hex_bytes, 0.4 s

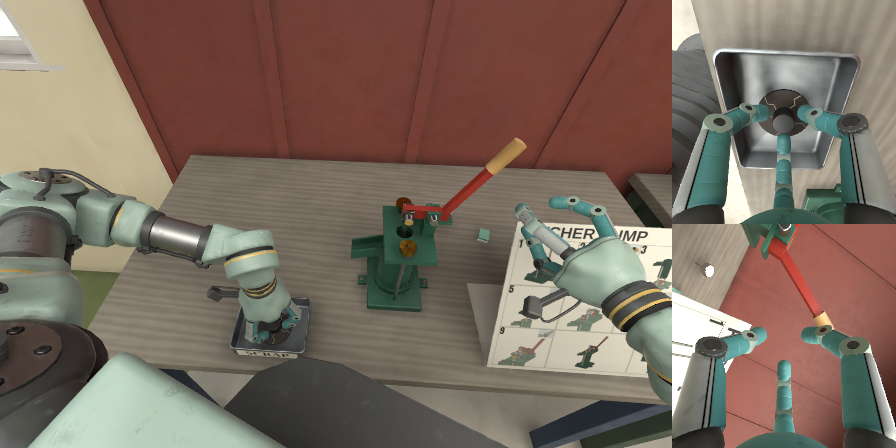R 302 360 337, -23 12 97, -3 -99 12, 46, tips 0 -31 147, 27 15 146, -27 16 146. L -132 645 303, 0 100 0, -48 0 88, 37, tips 0 26 146, 23 -13 146, -23 -13 146. Base. Head 26 48. Camera 675, 0 74 67, 100 0 0

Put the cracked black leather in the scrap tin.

800800800800800800AC68008008008008008008008008007FE7FD499800800800BCA800800800800800800800800800800800800800800
